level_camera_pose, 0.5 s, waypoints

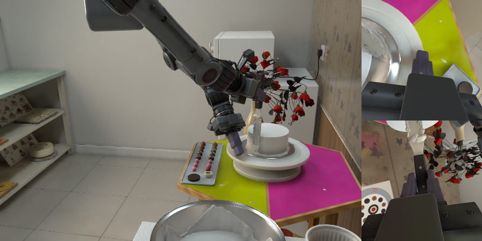R 228 278 1000, 63 44 64, -71 0 70, 22. L 173 461 989, 28 73 -63, -92 0 -40, 0. Base. Camera 553, -1 33 94, 100 3 0
R557570500563544564429500570022 L543615497528573437408500460000 B500500500

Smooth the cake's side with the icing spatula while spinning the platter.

R557570500563545563429500570016 L542617501528573437408500460000 B499500500
